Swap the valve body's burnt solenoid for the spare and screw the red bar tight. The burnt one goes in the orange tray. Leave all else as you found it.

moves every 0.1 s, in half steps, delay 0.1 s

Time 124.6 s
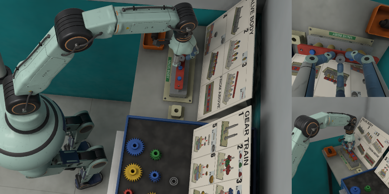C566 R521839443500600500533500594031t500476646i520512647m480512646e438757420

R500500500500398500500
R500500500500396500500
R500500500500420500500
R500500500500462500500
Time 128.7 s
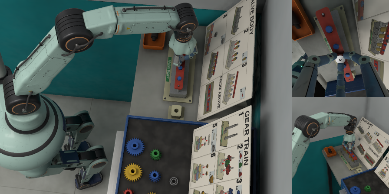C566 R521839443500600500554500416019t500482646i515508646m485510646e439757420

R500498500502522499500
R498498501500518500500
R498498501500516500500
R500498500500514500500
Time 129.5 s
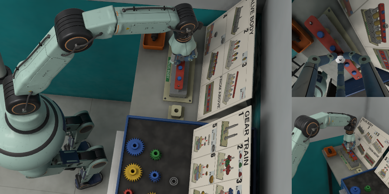C566 R521839443500600500528500404019t500482646i516508646m485510646e438757420

R500498500500516500500
R500498500500516500500
R500498500500514500500
R500498500500510500500
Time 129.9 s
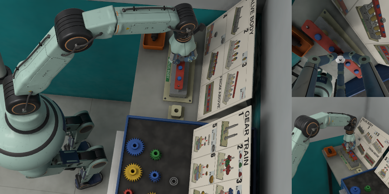C566 R521839443500600500517500401019t500482646i516508646m485510646e438757420

R500500500500498500500
Ri472491483m521481484
hold
hold
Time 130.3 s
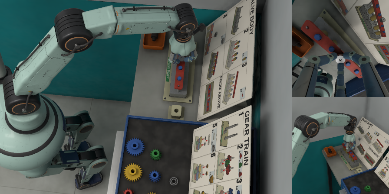C566 R521839443500600500517500402019t500482645i515508646m485509646e438757420

hold
R500482500t500515492i478491487m518486488
R497462499t500506497i491497496m507494496
R486440496501498497500t500499500i501500500m500501500
R475440493499492494500t500487504i514506504m490508503
R470454492499478487500t500476504i524513504m478514504
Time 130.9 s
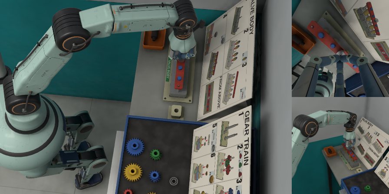C566 R520832443501600501518500402005t500488643i507505643m491504642e436755419

R465468490499466478500t500469502i529517502m472516502
R455474486497462474500
R450474485497460474500m486508500
R450476485498460476500
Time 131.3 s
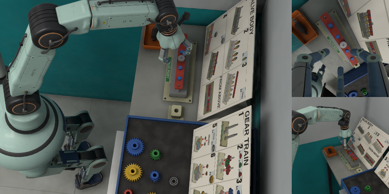C566 R512823440516599501539495408069t500456647i537521647m464521647e420744416

R450476485498460476500m497501500
R452476484498462476500
R455478486499466478500
R466484489500474484500
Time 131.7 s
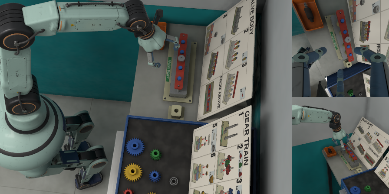C566 R502818437534594507563483424080t500452647i542524647m458524647e399736410

R480490493500482491500
R491496496500492496500
hold
hold
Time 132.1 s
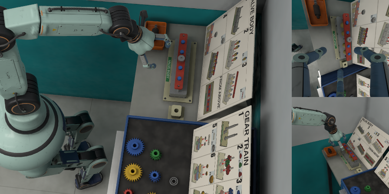C566 R497815436541591512571477434080t500452647i542524647m458524647e390735407

hold
hold
hold
hold
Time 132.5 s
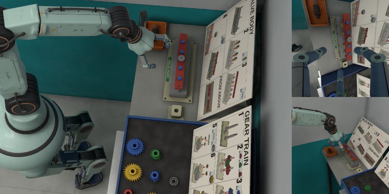C566 R497815436541591512571477433080t500452647i542524647m458524647e390735407

hold
hold
hold
hold
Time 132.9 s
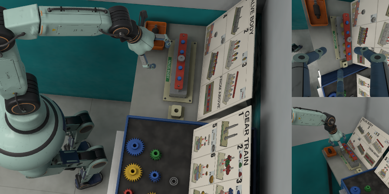C566 R497815436541591512571477433080t500452647i542524647m458524647e390735407

done
